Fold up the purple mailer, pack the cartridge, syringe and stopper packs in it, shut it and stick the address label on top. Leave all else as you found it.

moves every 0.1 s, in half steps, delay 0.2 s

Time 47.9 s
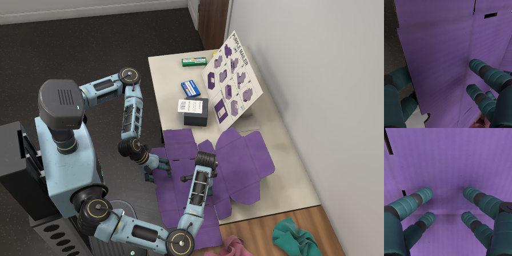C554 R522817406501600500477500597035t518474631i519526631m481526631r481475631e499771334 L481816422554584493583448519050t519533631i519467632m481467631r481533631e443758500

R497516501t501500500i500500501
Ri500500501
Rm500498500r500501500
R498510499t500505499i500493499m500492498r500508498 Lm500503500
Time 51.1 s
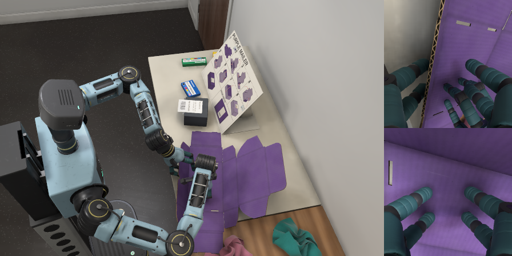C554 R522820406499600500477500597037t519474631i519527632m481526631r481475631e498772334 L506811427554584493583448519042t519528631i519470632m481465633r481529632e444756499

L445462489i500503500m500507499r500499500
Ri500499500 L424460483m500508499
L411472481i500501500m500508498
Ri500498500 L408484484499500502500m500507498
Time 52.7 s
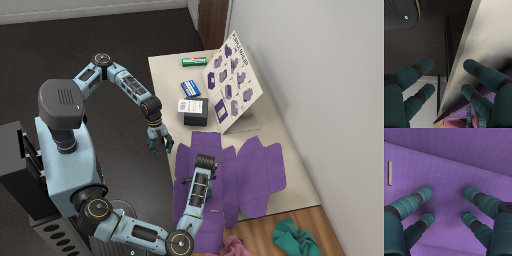C554 R522820406500600499477501597034t519474631i519525631m481526631r481475631e498772334 L479814452518589459593498536035t519526631i519475631m481474631r481526631e410761523

hold
hold
hold
hold
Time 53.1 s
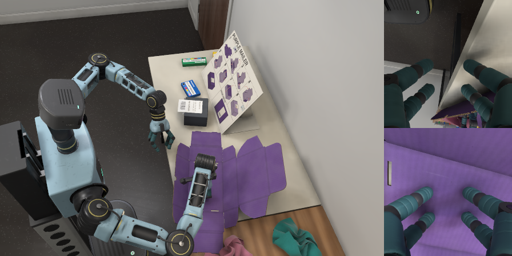C554 R522820406500600499477501597035t519474631i519525631m481526631r481475631e498772334 L479817458511586451593509536035t519526631i519475631m481474631r481526631e407761524

hold
hold
L499500497
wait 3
R498490499 L496486498
R502480496500502500500 L492470498
R517474493500510500500 L485450499
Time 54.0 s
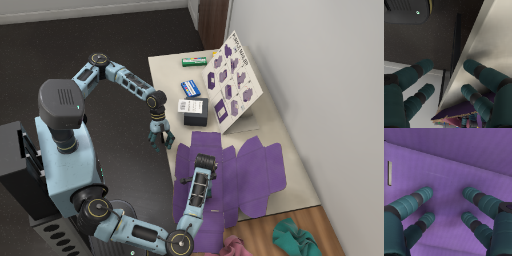C554 R522820406500600499477501597035t519474631i519525631m481526631r481475631e498772334 L479817458511586451593509536035t519526631i519475631m481474631r481526631e407761524

R533476487500518500500 L480436499
R552482481501528498500 L479426498
R562490477501534498500 L480426499
R560500478501534498500 L483436498
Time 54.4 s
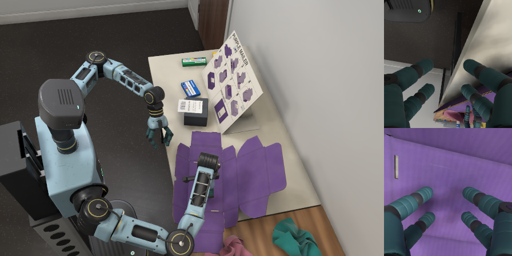C554 R525817405499600499483501599035t519474631i519525631m481526631r481475631e499771334 L477809458511586451593509536035t519526631i519475631m481474631r481526631e406759525

R549508482501528498500 L487454500
R530516488 L489472499
R514524494501508498500
R504524497 L496494498500500500500
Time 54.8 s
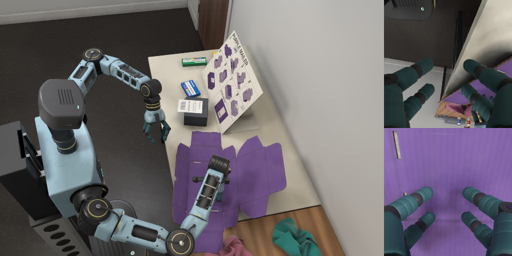C554 R535817402500600500502500600035t519474631i519525631m481526631r481475631e499770335 L474799458511586451593509536035t519526631i519475631m481474631r481526631e403756526

R498520499
R498512499
hold
L500500500
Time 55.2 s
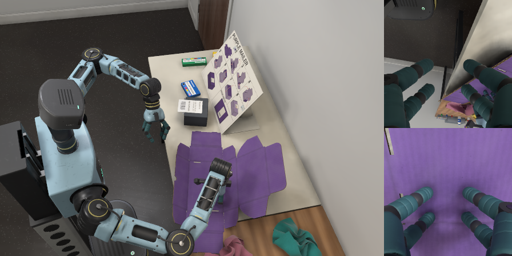C554 R536821402500600500503500600034t519475631i519525631m481526631r481475631e499771335 L474798458511586451593509536035t519526631i519475631m481474631r481526631e403756526

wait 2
Rt499500500
R496506498
R493506501
R488506503
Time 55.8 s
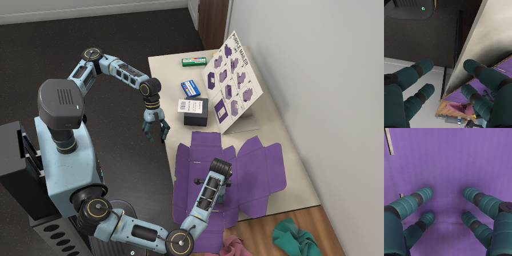C554 R536821402500600500503500600034t519475631i519525631m481525631r481474631e499771335 L474798458511586451593509536035t519526631i519475631m481474631r481526631e403756526

R479506506t500499500
R474506507
R471506508
R472506507t501500500
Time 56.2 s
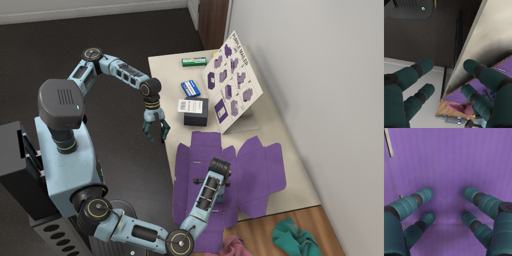C554 R535821402500600500503500600035t518474631i519525631m481525631r481474631e498772335 L474798458511586451593509536035t519526631i519475631m481474631r481526631e403756526

R472508507500498500500
R472508507i500501501
R471508508t501500501
R474508507m500501501
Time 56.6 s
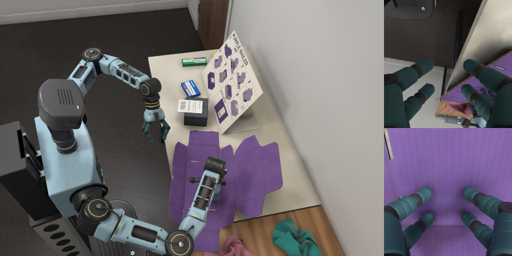C554 R531821403501600500503500600035t518474631i519525631m481525631r481474631e498772334 L474798458511586451593509536035t519526631i519475631m481474631r481526631e403756526

R477508506
R482508505
hold
hold
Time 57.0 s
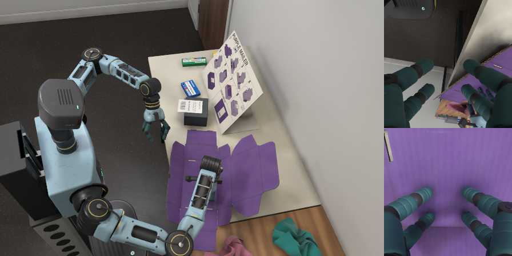C554 R527821405501600500502500600034t519474631i519525631m481525631r481474631e498773334 L474798458511586451593509536035t519526631i519475631m481474631r481526631e403756526

Ri500502501m500501500
Rt500501500
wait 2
R491508500500498500500i500503501
R488508503t500501500
R482508505500496500500
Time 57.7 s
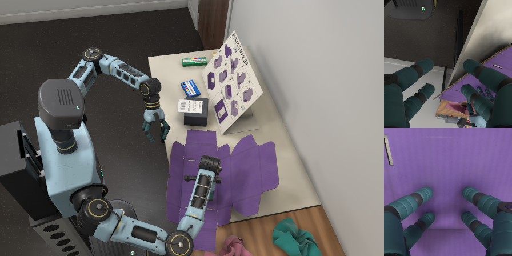C554 R526821405500600500502500600034t519474631i519525631m481526631r481474631e498773334 L474798458511586451593509536035t519526631i519475631m481474631r481526631e403756526

R479508506
R478508505500496500500i500503500
R478508505
R483506503
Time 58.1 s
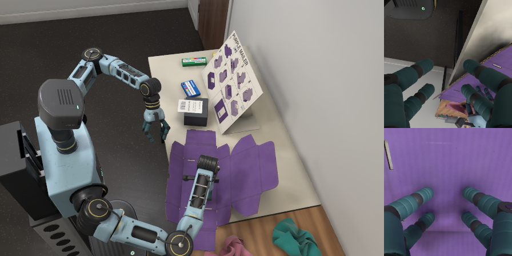C554 R524821406500600500501500600034t519475631i519525631m481526631r481474631e498773334 L474798458511586451593509536035t519526631i519475631m481474631r481526631e403756526

R488504503499498502500
R495492502t500499500
R501480498
R512476493500502500500i500499500
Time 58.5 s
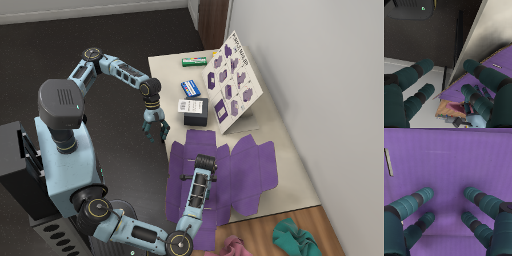C554 R522821406500600500500500600035t519475631i519527631m481525631r481474631e498773334 L474798458511586451593509536035t519526631i519475631m481474631r481526631e403756526

R523480489500504500500
R520498490i500498500
R514514494
R504522497
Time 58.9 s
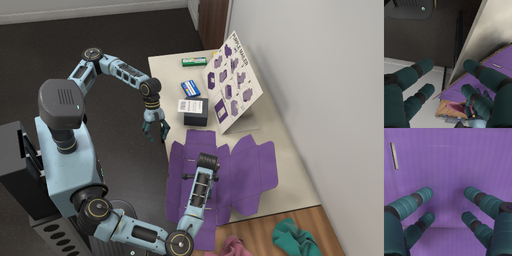C554 R524818405500600500501500600036t519474631i519527631m481526631r481474631e498772334 L474798458511586451593509536035t519526631i519475631m481474631r481526631e403756526

R501522498
hold
hold
hold
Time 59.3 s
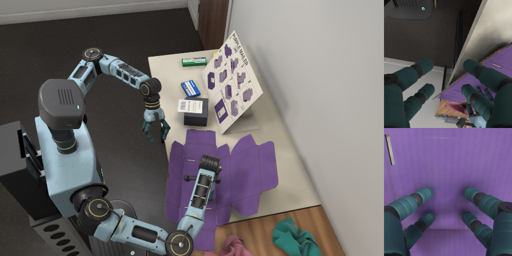C554 R526821405499600500501500600035t519474631i519526631m481526631r481474631e498773334 L474798458511586451593509536035t519526631i519475631m481474631r481526631e403756526

hold
hold
B501501498
R498506499m500500501 B502503496
R498506499500498500500m500499500 B503505494
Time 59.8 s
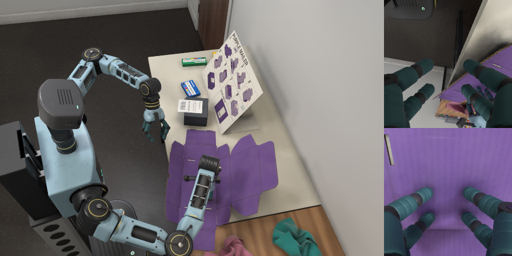C554 R526821405500600500501500600035t519474631i519526631m481526631r481474631e498773334 L474798458511586451593509536035t519526631i519475631m481474631r481526631e403756526

R497506501500496500500 B503506492
R496506500 B504507490
R496506500499494502500 B505509488
R496506500499494502500 B506510487
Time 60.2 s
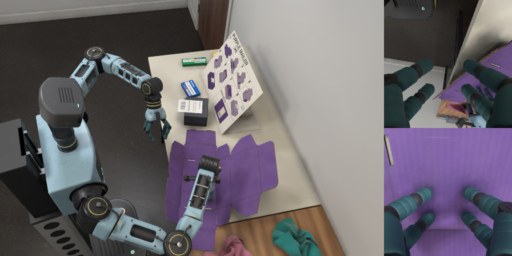C554 R526821405500600500502500600035t519474631i519525631m481526631r481474631e497773334 L475798459510586451593509534035t519526631i519475631m481474631r481526631e406756528

R495506502500492500500 B506511485
R493506501500492500500r500500501 B507512484
R493506501500492500500 B508513483
R493506501500492500500 B508514482
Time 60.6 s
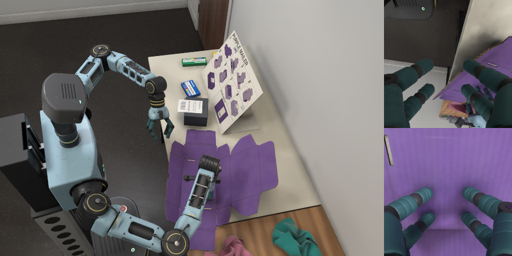C554 R526821405500600500502500600035t519474631i519525631m481525631r481474631e495773335 L478798461508586450595509531035t519526631i519475631m481474631r481526631e411756532

R493506501500490500500 B508514481
R493506501500490500500 B508514480
R492506503499490502500 B509514480
R493506501499490502500 B509515480
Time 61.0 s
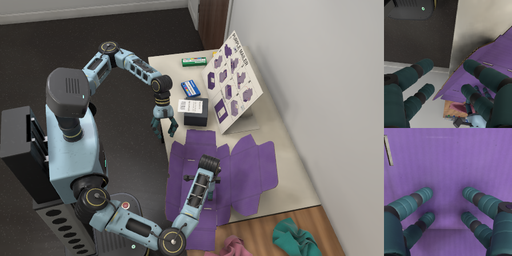C554 R526821405500600500502500600035t519474631i519525631m481525631r481474631e493773337 L482798463505586450596509525035t519526631i519475631m481474631r481526631e419756537

R493506501500490500500 B508515481
R493506501502490501500m500500501 B508514481
R492506503502490501500 B508513482
R493506501502490501500 B508513482
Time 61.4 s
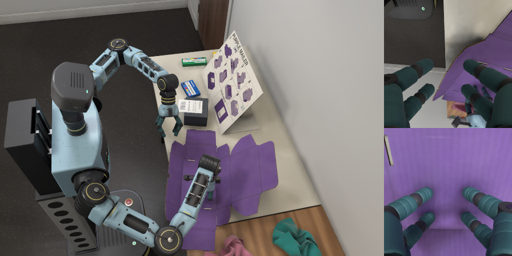C554 R526821405500600500503500600035t519474631i519525631m481525631r481474631e490773338 L487798465502586450598509520035t519526631i519475631m481474631r481526631e428756543

R493506501500490500500m500501500 B507512484
R493506501499492502500 B507511485
R495506502499492502500 B506510486
R496506500m500502500 B505510487
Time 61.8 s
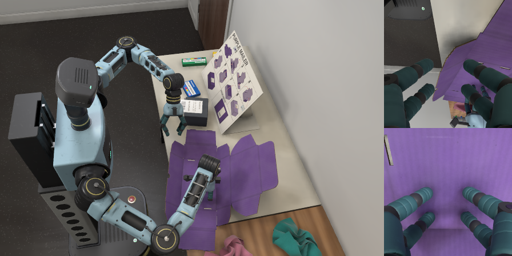C554 R526821405500600500502500600035t519474631i519525631m481525631r481474631e487773339 L491798466500586450598509515035t519526631i519475631m481474631r481526631e437756547

R496506500500494500500 B504508490
R496506500502494501500 B504506492
B503505494
R498506499502496501500i500501500 B502504495
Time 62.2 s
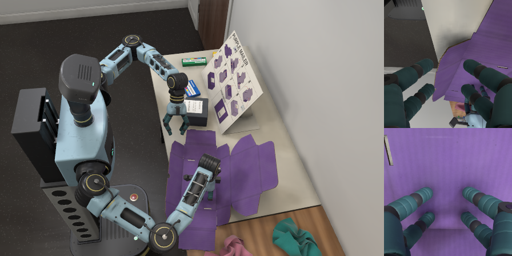C554 R526821405500600499502501600034t519474631i519525631m481525631r481474631e486773341 L494798467498586450599509511035t519526631i519475631m481474631r481526631e443756550

hold
hold
R498506499r500501500
Rm500501501
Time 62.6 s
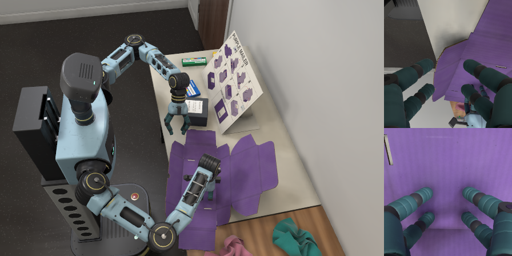C554 R526821405500600500502500600035t519474631i519525631m481526631r481474631e485773341 L495798467498586450599509510035t519526631i519475631m481474631r481526631e445756551

hold
hold
R498490499500500500500 L493500483504500493500
R498480499 L484500465508502484500
R501464498 L472500439515502474500
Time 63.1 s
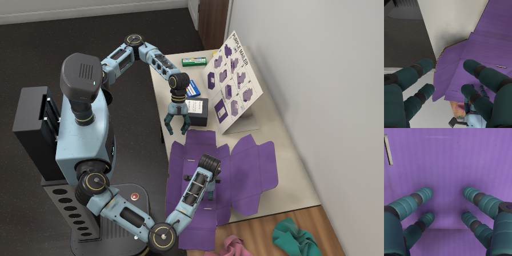C554 R526820405500600500502500600035t519474631i519526631m481526631r481474631e485773341 L495798467498587450599508510035t519526631i519475631m481474631r481526631e445756551

R502456496m500499500 L462498423518504467500
R510464494500504500500m500499499 L456500412521504461500
R516482490500506500500 L458500408522504460500
R516508490 L461506407520504459500
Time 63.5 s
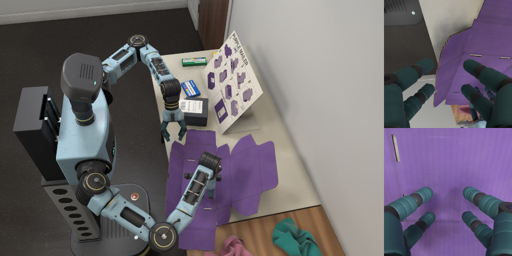C554 R526815405500600500502500600035t519474631i519526631m481526632r481475631e486772341 L491799458510590458599494509035t519526631i519475631m481474631r481526631e449755549

R510530494 L468512411520504459500e590476411
R504538497 L479526414520506459500e590484393
R501534498 L493540419522506460500
R498526499 L505548427521504461500
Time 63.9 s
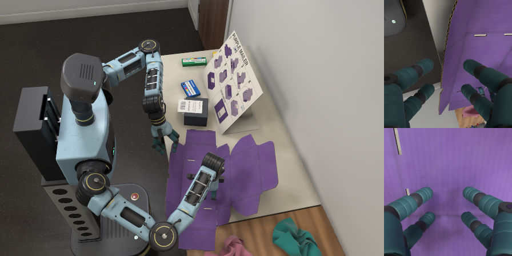C554 R529817404500600500504500600035t519474631i519526631m481526631r481475631e486772341 L486800443530590469595470504035t519526631i519475631m481474631r481526631e462752538

R498520499 L513550437517504466500
R497512501 L521544457511502477500
Rr500499500 L529538476
L533530492
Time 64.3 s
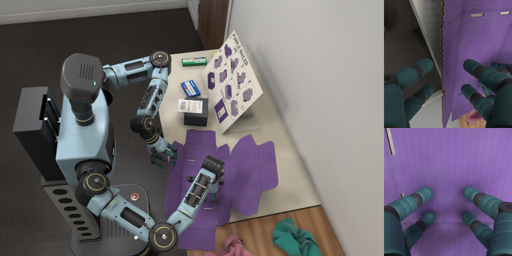C554 R529821404500600500504500600035t519474631i519526631m481526631r481475631e485773341 L487808431547585478587451497035t519526631i519475631m481474631r481526631e475751520

L530522499
Ri500500501m500500501
hold
hold
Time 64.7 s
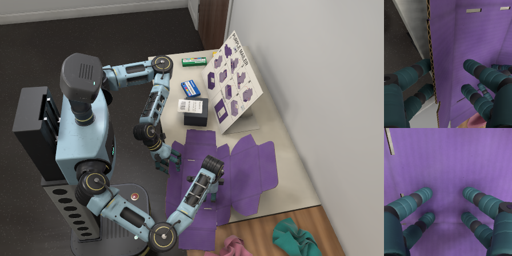C554 R529821404500600500504500600035t518474631i519525631m481525631r481475631e486773341 L492812429550584479585448496035t519526631i519475631m481474631r481526631e477754515

Rt500501501
hold
hold
Rt500502500m500501500
hold
Ri500501500 L501500503
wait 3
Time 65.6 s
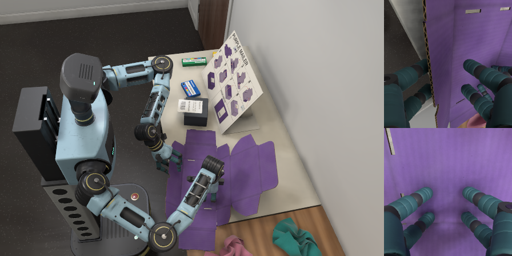C554 R529821404500600500504500600035t518474631i519525631m481525631r481474631e486773341 L493813429550584479585448496035t519526631i519475631m481474631r481526631e477754515

R497510501
R497514501
R497518501
R497520501
hold
Rm500501501
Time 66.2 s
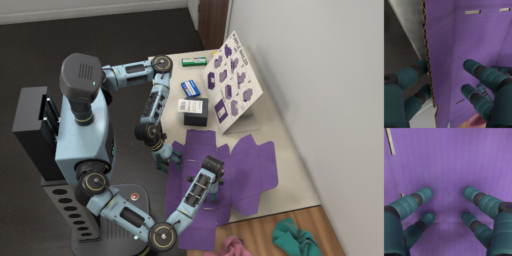C554 R529821404500600500504500600035t518474631i519526631m481526631r481474631e486773341 L493813430550584479585448496035t519526631i519475631m481474631r481526631e477754515

Rr500501500
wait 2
R497522501i500500501 L510488498
L523476498
R497524501 L542464496
L557460497m500501500
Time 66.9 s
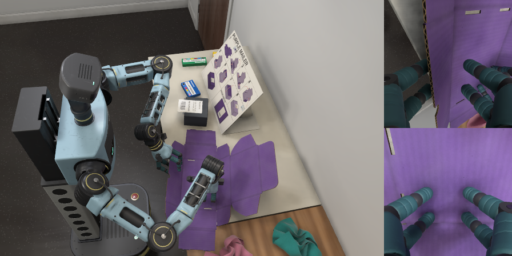C554 R529821404500600500504500600035t518474631i519526631m481526631r481474631e486773342 L493812430550584479585448496035t519526631i519475631m481474631r481526631e477754515

L572466495
L580478497m500502500
L584496496499500497500
Rt501502500 L582514496i500505499m500503499
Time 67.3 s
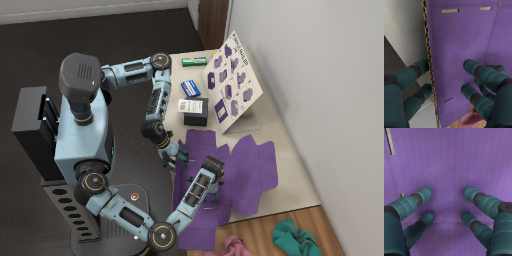C554 R529821404500600500504500600035t518474631i519525631m481525631r481474631e486773342 L503806429550584479586448496039t519526631i519471632m481473631r481526631e477751516

L575530497i500507499
L563540498i500509499m500501500
L543534499i500511498
Rm500502501 L528524498i500512498m500499500
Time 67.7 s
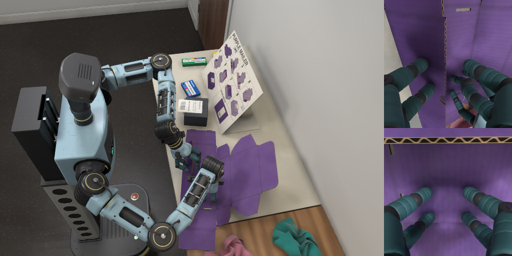C554 R529821404500600500504500600035t519474631i519525631m481525631r481474631e486773342 L515808428550584479586448496042t519526631i519468632m481475631r481526631e477752514

Rt500502500 L519520498i500513499
Ri500502501 L510510498i500513500
R498526499i500502502r500502501 L489494499i500513501
Rt500502501m500503501 L465476499i500513501
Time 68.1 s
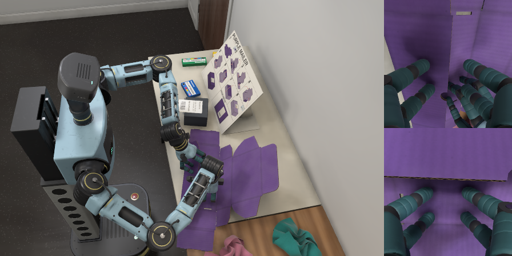C554 R529821404501600500505500600033t519475631i519524631m481524631r481474631e486774342 L517810429549585480586449496039t519526631i519471629m481475631r481526631e478753514

Ri500503502 L439472502497502496500
Rm500503501 L419474503i500508500
R497526501m500503501 L413486509499502502500i500504500
R497524501i500502501 L419496516497500505500i500501500
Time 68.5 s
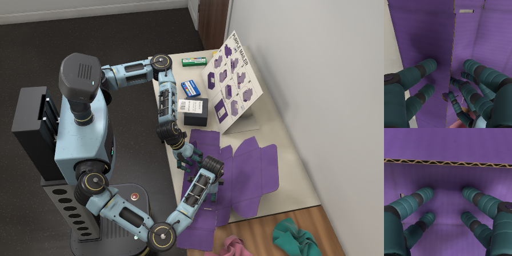C554 R529821404500600500505500600033t519475631i519525631m481525631r481475631e485773341 L513807429550584479585448496030t519526631i519480631m481474631r481526631e477752515

Rt500500501 L443506539494498517500i500498500
Rt500499500r500500501 L467514564490496529500i500494500
Rr500499500 L487520585487494540500i500492500
L499522598484494546500e432510603
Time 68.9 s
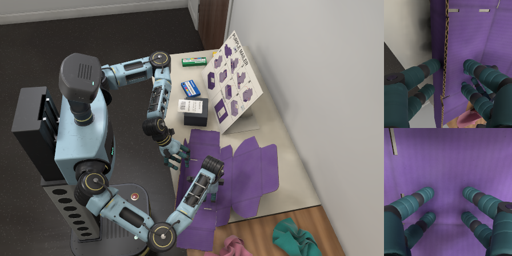C554 R529821403500600500505500600033t519476631i519526631m481526631r481476631e486773341 L499805432547585478587451498028t519526631i519482631m481474631r481526631e474752522

L505526600483492548500
Ri500503501 L509528600483492549500
L513534597483492549500
Rm500504500 L517536593482494547500
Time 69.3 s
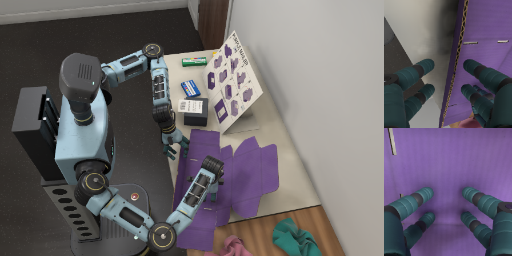C554 R529821404500600500505500600033t519475631i519525631m481525631r481475631e485774341 L498809446529592472596471503035t519526631i519475631m481474631r481526631e465753535

Ri500504501 L517534579485494540500
Rm500505500 L513528560490496531500
Rt500499501m500504501 L509518536
Rm500504501 L504510515498498508500
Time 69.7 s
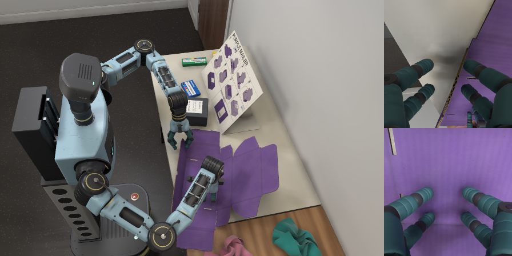C554 R529821404500600500505500600033t519475631i519525631m481525631r481475631e486774341 L500814461505593463600498509035t519526631i519475631m481474631r481526631e455757544

hold
hold
Ri500505502
hold
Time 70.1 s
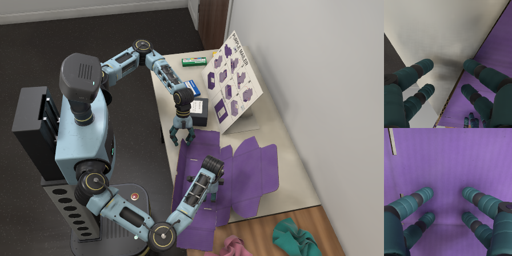C554 R529821404500600500504500600033t519475631i519525631m481526631r481475631e486774342 L501816465499592461599506510035t519526631i519475631m481474631r481526631e453759546

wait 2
Rt499498501m500503502 L503502499
hold
Ri500506502
Rr500500501 L501500498
Rm500503501
L501500498
hold
Ri500507502 L509502500499502502500
L521506503501506503500
L541506502501508503500
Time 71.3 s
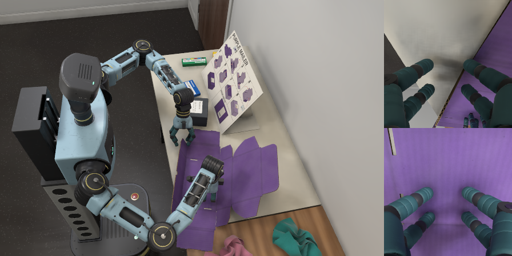C554 R529821404500600500505500600033t519475631i519524631m481526631r481474631e486774341 L501817465499592461599505510035t519526631i519475631m481474631r481526631e454759545

Ri500508502 L560504500502508501500
Ri500508501 L571496490502506501500e547494458
L575490479504506500500
L572486462511506501500
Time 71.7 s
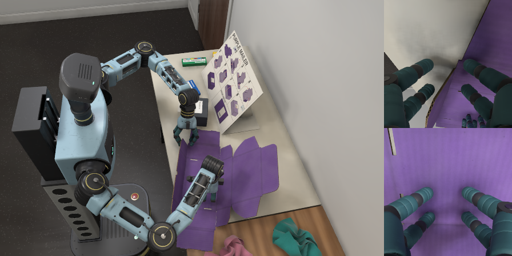C554 R529821404500600500505500600033t518475631i519524631m481526631r481475631e486774341 L506817466496592461600507507035t519526631i519475631m481474631r481526631e457759543

Rt500498500i500508501 L564486447521510503500m500502500
L549488431532514507500
L533492418540518509500
Rt500498501i500508502r500499500 L516500412546520511500m500502500
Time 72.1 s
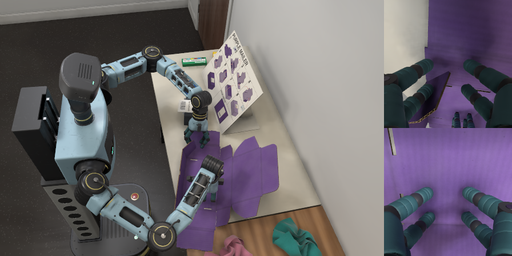C554 R529821404501600500505500600034t518475631i519525631m481526631r481474631e486774341 L518815461493594466600508503035t519526631i519475631m481473631r481526631e467758533

L500508413546522511500m500502500
L484512423538518509500m500502500
Rm500502501 L472514439526512506500e520490414
Rr500499500 L464516456
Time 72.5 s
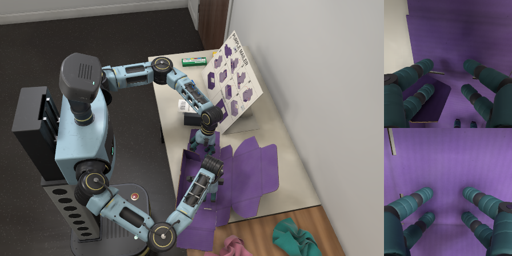C554 R529821404501600500505500600034t519475631i519525631m481526631r481474631e485774341 L522815449484598489599516494035t519526631i519475631m481474631r481526631e479755510

Rt500497501 L462516468
L466514479503502499500
L475510488m500499501
hold
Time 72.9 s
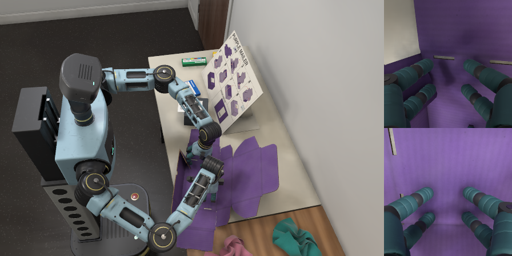C554 R529821404500600500504500600034t519475631i519526631m481526631r481475631e486774341 L516817440481598501598519491035t519526631i519475631m481476631r481526631e481754500

L495504497m500498501
L503500504
Rt500497501r500499501 L513494511m500497500
L524484527
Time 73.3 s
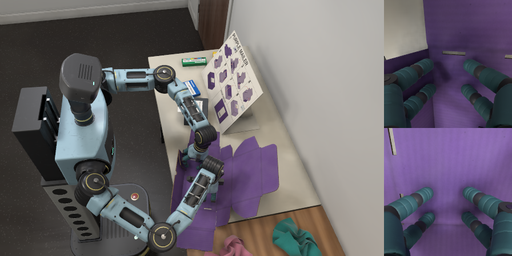C554 R529821404500600500504500600034t519475631i519526631m481526631r481474631e485774341 L513819439481598502598519490035t519526631i519475631m481476631r481526631e481754500

L537478547
L544474566m500498500
Rt499496502 L546476583
L547476594494492499500
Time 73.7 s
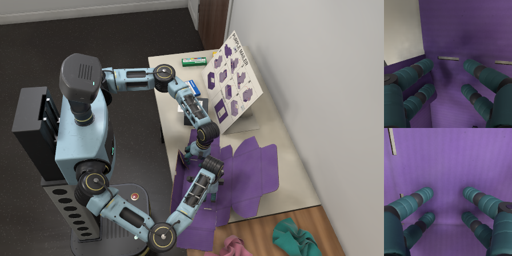C554 R529821404500600500504500600034t519475631i519526631m481526631r481475631e485774341 L516817442481598502598519490035t519526631i519475631m481474631r481526631e481753501

L550476598484480497500m500501500e482490569
Rt500496501m500501500 L555476593471462495500
L559474589459448493500
L563480577453440492500
